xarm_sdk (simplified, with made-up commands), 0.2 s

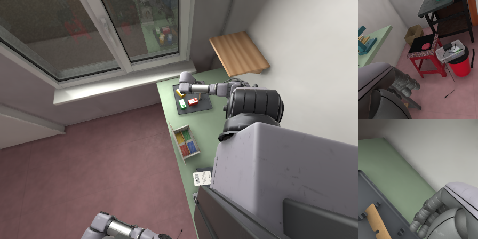R 170 -625 121, -14 6 -99, -81 -58 8, 16, tips 15 32 124, 22 63 125, 5 62 125, -11 40 66, -27 38 60. L 383 390 70, 8 4 -100, 92 -39 6, 96, tips 15 12 123, 26 -105 124, 5 -106 125, -16 -106 122, -40 -102 103. Base. Head -74 69. Camera 175 -54 924, 10 -35 -93, -96 -27 0
right.set_servo_cartesian([170.3, -624.6, 121.2, 175.4, 7.7, -55.3])
right.set_gripper_position(140)
right.move_thumb(14.8, 31.6, 124.1)
right.move_index(21.8, 62.5, 125.4)
right.move_middle(5.0, 62.5, 125.4)
right.move_ring(-11.3, 40.1, 65.8)
right.move_little(-27.1, 37.7, 59.5)
left.set_servo_cartesian([382.9, 390.1, 69.7, 176.3, -3.7, 67.5])
left.set_gripper_position(850)
left.move_thumb(15.0, 12.0, 123.1)
left.move_index(25.9, -105.4, 124.4)
left.move_middle(5.0, -106.2, 125.3)
left.move_ring(-16.1, -106.4, 121.7)
left.move_little(-39.7, -102.1, 103.2)
base.move(0.0, 0.0, 0.0)
head.move(-74.4, 68.8)

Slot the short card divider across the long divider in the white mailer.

right.set_servo_cartesian([170.4, -643.0, 121.3, 178.0, 10.2, -69.9])
right.set_gripper_position(138)
right.move_thumb(14.9, 31.8, 124.1)
right.move_index(22.0, 62.5, 125.3)
right.move_middle(5.0, 61.9, 125.5)
right.move_ring(-11.5, 40.0, 65.9)
right.move_little(-27.2, 38.0, 59.3)
left.set_servo_cartesian([382.8, 390.4, 70.0, 176.3, -3.8, 67.5])
base.move(0.2, 0.0, 0.0)
